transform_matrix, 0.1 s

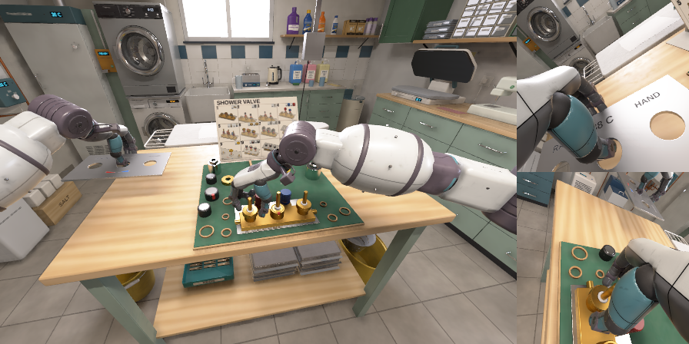R 659 -63 73, -1 1 -100, 49 87 0, 33, tips 21 21 153, 21 95 155, 8 55 92. L 924 345 142, 19 0 -98, -98 0 -19, 50, tips 22 -23 153, 30 -93 155, 6 -94 155. Base. Head -10 33. Camera 240 -15 479, 83 -14 -55, -17 -99 0
right matrix: -0.871 0.491 -0.014 0.659 0.491 0.871 0.007 -0.063 0.016 -0.001 -1.000 0.073; gripper: 0.033; thumb: 0.021 0.021 0.153; index: 0.021 0.095 0.155; middle: 0.008 0.055 0.092
left matrix: -0.001 -0.982 0.186 0.924 -1.000 0.000 -0.003 0.345 0.003 -0.186 -0.982 0.142; gripper: 0.050; thumb: 0.022 -0.023 0.153; index: 0.030 -0.093 0.155; middle: 0.006 -0.094 0.155
base: 0.000 0.000 0.000
head: -0.173 0.577

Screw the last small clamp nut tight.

right matrix: -0.870 0.493 -0.013 0.658 0.493 0.870 0.006 -0.063 0.015 -0.001 -1.000 0.075; middle: 0.008 0.055 0.094
left matrix: -0.001 -0.983 0.182 0.923 -1.000 0.000 -0.003 0.345 0.003 -0.182 -0.983 0.144; gripper: 0.035; thumb: 0.022 -0.037 0.151; index: 0.030 -0.083 0.153; middle: 0.006 -0.090 0.153
head: -0.173 0.579
